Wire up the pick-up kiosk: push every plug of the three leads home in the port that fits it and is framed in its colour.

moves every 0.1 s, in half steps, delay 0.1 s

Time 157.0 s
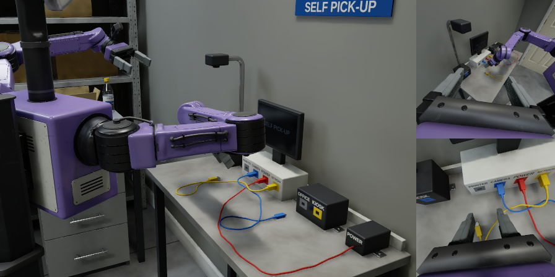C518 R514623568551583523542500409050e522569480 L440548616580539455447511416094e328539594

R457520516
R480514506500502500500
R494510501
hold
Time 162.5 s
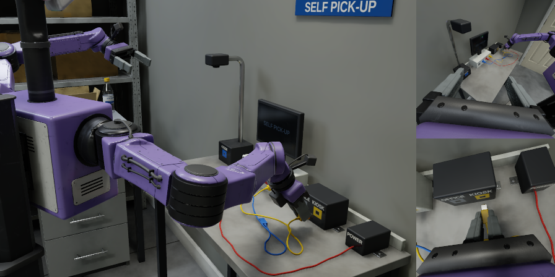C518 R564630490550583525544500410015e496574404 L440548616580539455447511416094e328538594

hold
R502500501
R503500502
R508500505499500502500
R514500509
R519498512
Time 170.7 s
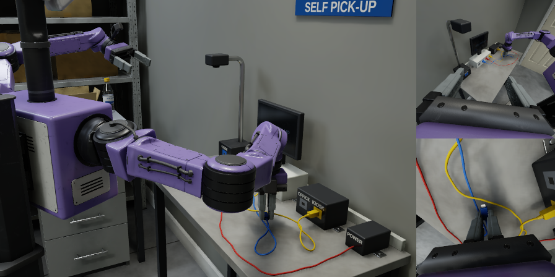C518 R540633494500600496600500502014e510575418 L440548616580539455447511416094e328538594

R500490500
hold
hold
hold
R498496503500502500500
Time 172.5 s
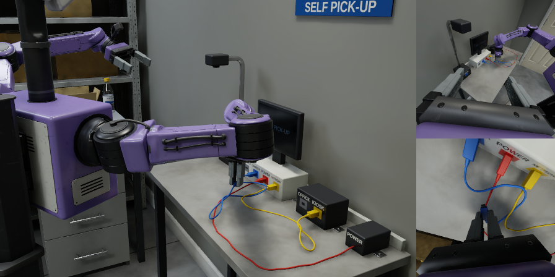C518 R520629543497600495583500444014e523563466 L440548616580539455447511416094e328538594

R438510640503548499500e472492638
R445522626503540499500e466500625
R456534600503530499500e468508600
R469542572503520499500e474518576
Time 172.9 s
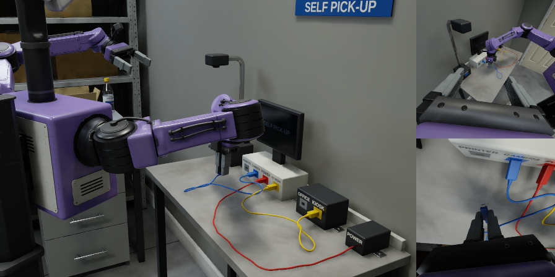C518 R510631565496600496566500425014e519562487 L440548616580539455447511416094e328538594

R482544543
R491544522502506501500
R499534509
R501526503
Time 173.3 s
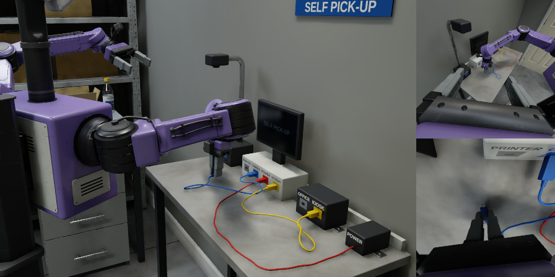C518 R507637573496600497561500420014e517565493 L440548616580539455447511416094e328538594

hold
R500506500500500500536
hold
hold
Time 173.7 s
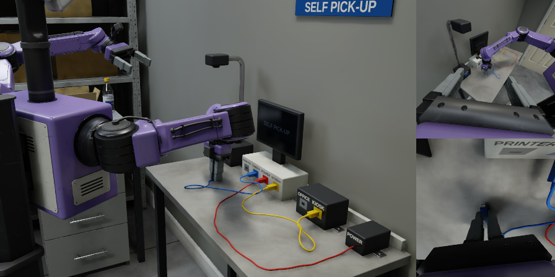C518 R507640573496600497560501420026e517566493 L440548616580539455447511416094e328538594

hold
hold
R500496500502500497500
R502494501504500493500
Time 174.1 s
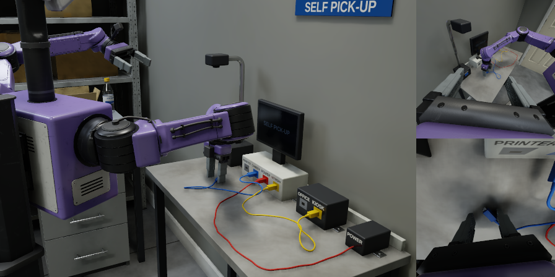C518 R507640573495600497560500420050e517566493 L440548616580539455447511416094e328539594

R503488502514500481500
R505484503526500467500
R508482503537500452500e516480460
R506484501544500445500
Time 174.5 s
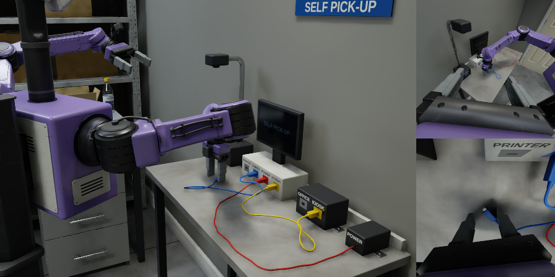C518 R508638574507600505560500420050e518563489 L440548617580539455447510416094e328538594

R503488502546500442500
R499494502545500443500
R498496503538498455500
R496498502527498468500e501506498
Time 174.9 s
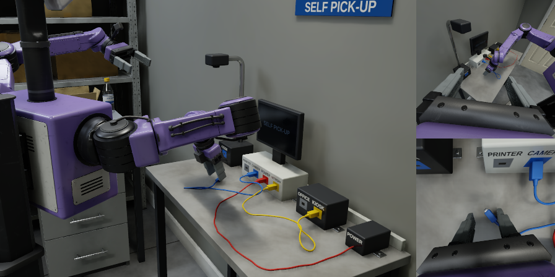C518 R508637574537588528560500420050e519561485 L440548616580539455447511416094e328538594

hold
hold
hold
hold
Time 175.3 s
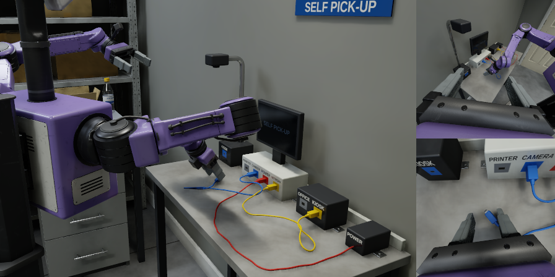C518 R508636574546581536561501421050e520562485 L440548616580539455447511416094e328538594

hold
hold
hold
R502500497500492500500
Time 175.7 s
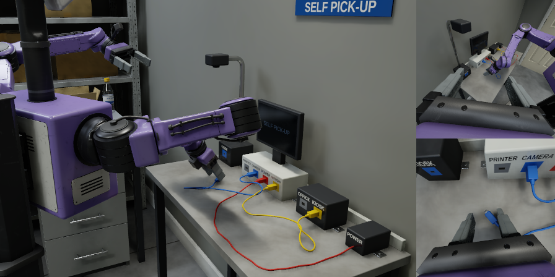C518 R508636574546581536561501421050e520562485 L440548616580539455447511416094e328538594

R501500494500482500500
R505500489500464500500
R504500486501446498500
R505504484501434498500
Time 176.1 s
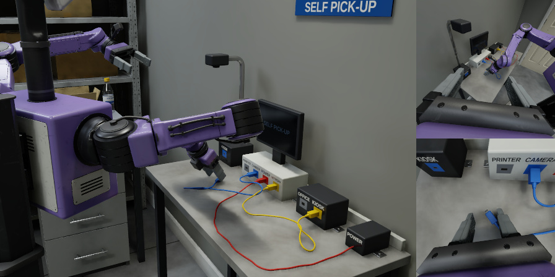C518 R508637573542581541569500428050e521562482 L440548617580539455447511416094e328538594

R504508486501430498479e517520416
R504512490500440500500e512520432
R502512497500456500500
R501508498500474500500
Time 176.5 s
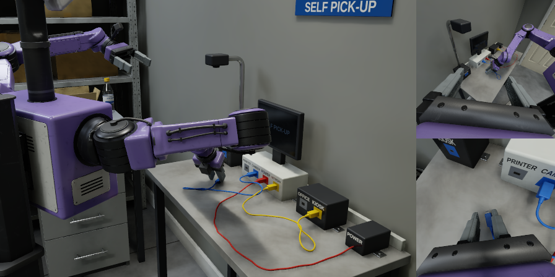C518 R509638571524581554591500459029e524565468 L440548616580539455447511416094e328538594

R500504500500488500471
hold
hold
hold
R500498500
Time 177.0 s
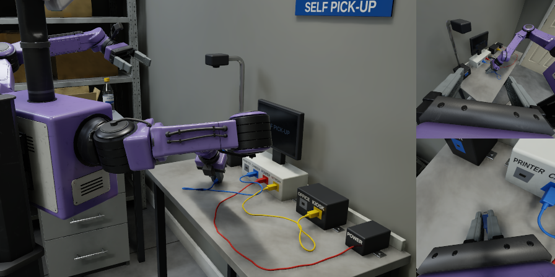C518 R509638571521581555593500464014e524565466 L440548616580539455447511416094e328538594

R500494500
R500484500
R499466502500502500500
R497448508500506500500
R495436530500520500500
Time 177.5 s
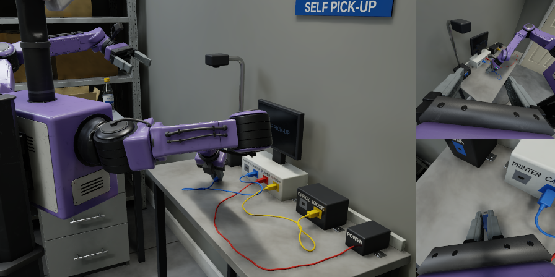C518 R509636571521581555593500463014e524564466 L440548616580539455447511416094e328538594

R491434556500536500500
R487444589500554500500e468460626
R481458609500566500500
R480484622498574499500
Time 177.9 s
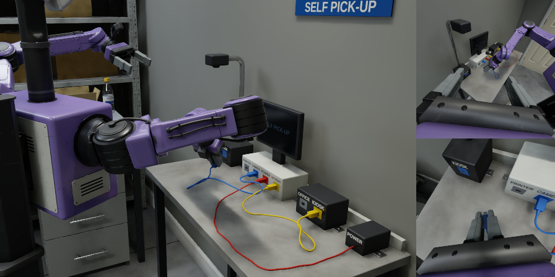C518 R508625582534581548581500442014e520557482 L440548616580539455447511416094e328538594

R478504625501574498500
R483520621501570498500e395516668
R489526611503560499500e395534642
R498526586503542499500e418544600
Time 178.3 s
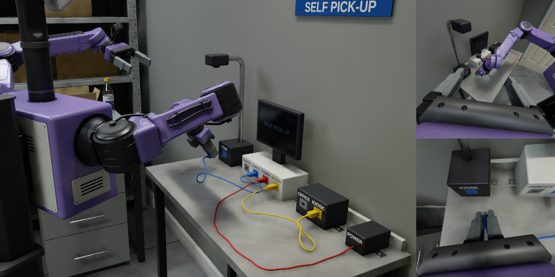C518 R505627602550581531553499415014e505557509 L440548617580539455447511416094e328538594

R506522558503524499500e445536562
R513514532
R515508517
R514504509500500500500
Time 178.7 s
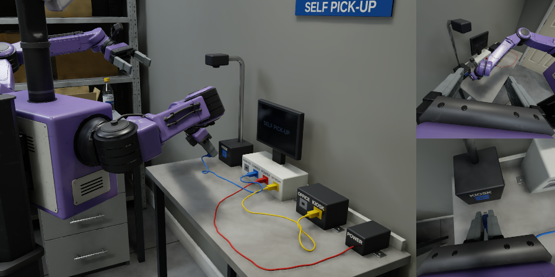C518 R506630609553581526544500410014e498561517 L440548617580539455447511416094e328538594

R508502505
R505500503
hold
hold
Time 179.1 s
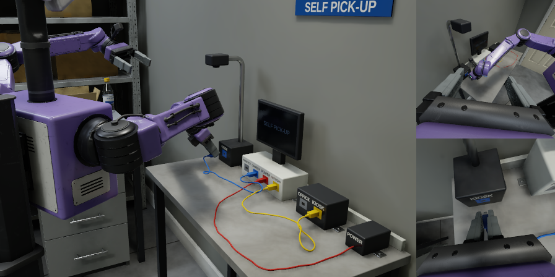C518 R508630610553581526544500410014e498562517 L440548616580539455447511416094e328539594

hold
R503500492500496500500
R504500482500490500500
R512500455500474500500
R517500428500458500500
R522502401499442502500e604482369
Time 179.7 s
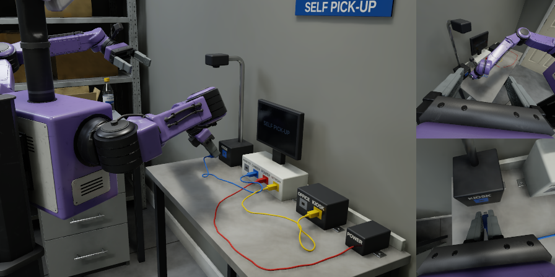C518 R509630607551581530551500414014e504560511 L440548617580539455447511416094e328539594

R523502385499432502500e606496342
R524508376499426502500
R523516377500424500500
R519524387500430500500
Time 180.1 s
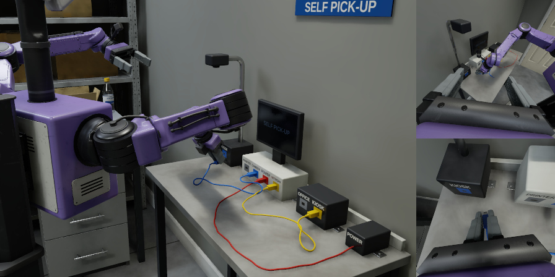C518 R512630591539581544575500433014e516559492 L440548616580539455447511416094e328538594

R516532404500440500500
R512534432500458500500
R508534460500476500500
R503528483
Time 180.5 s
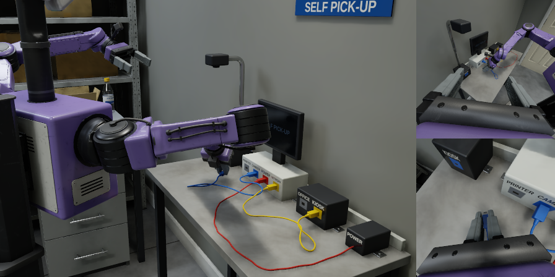C518 R515634575522581555593500463014e523563468 L440548616580539455447511416094e328538594

R501520494499496502500
hold
R500506500500500500513
R500502500500500500500
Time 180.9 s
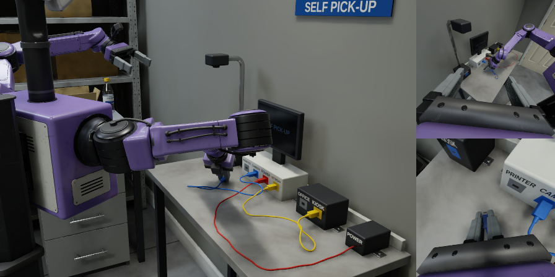C518 R515638573519581555595500468014e524564466 L440548617580539455447511416094e328538594

hold
hold
hold
hold
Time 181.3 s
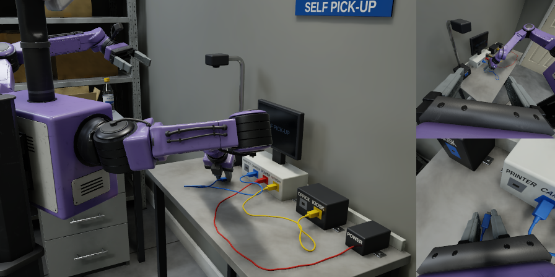C518 R515639573519581555595500468027e524564466 L440548616580539455447511416094e328538594

hold
R499500494
R497500489
R495500482
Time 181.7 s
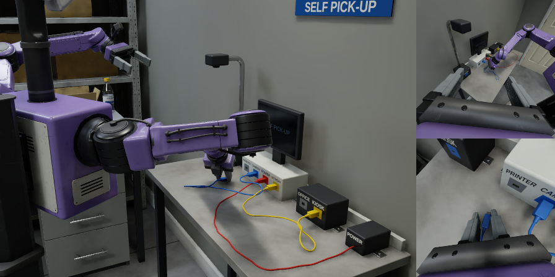C518 R515639573519581555595500468027e524564466 L440548616580539455447511416094e328538594

R495500482
R494500487
hold
hold
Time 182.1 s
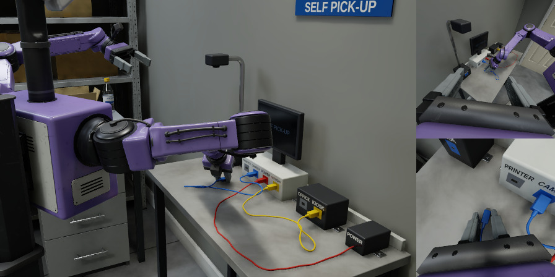C518 R514639570519581555595500467027e524565464 L440548616580539455447511416094e328538594

R500500500
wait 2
R500498500500510500500e501506503
R500500500500522500500
R501500503500538500500
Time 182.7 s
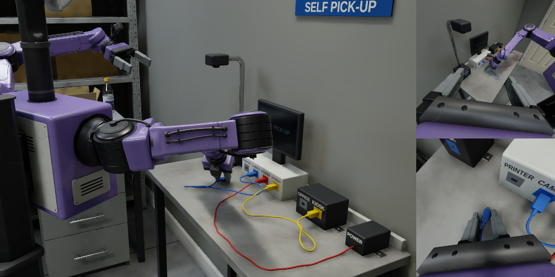C518 R514638570520581555594500466027e524565464 L440548616580539455447511416094e328539594

R501500503501550498500
R502498504501550498500
R501498503501542498473
R501498503500528500500
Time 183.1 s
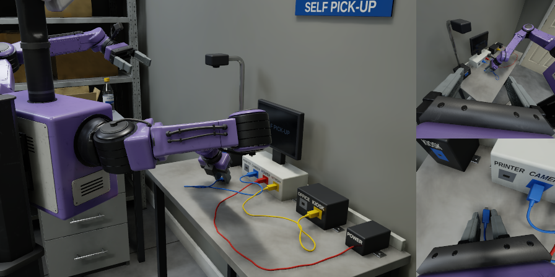C518 R514639570533581549583500444027e523564471 L440548616580539455447511416094e328539594

hold
hold
hold
hold
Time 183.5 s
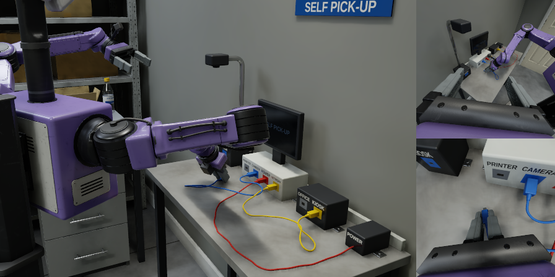C518 R514638571537581545577500436014e523564473 L440548616580539455447511416094e328539594

hold
R500494500
R500484500
R499466502e501492491
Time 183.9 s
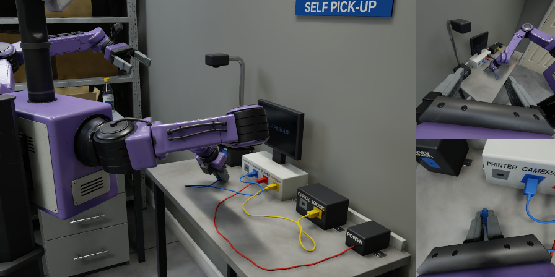C518 R514638571537581545577500436014e523563473 L440548616580539455447511416094e328539594

R496448510500504500500e499484497
R490436531500512500500
R484432556500520500500
R474442587500530500500
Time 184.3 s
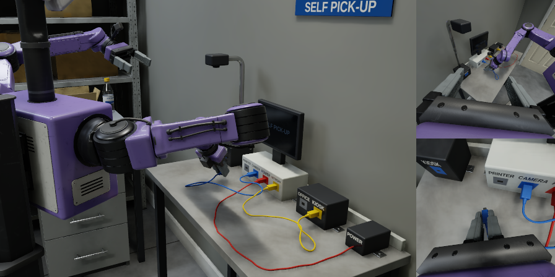C518 R514630573538581544575500434014e522560476 L440548616580539455447511416094e328538594

R465460608498536499500
R461484622501542498500e428486653
R462506625501542498500e414510656
R467520621501540498500e407526640
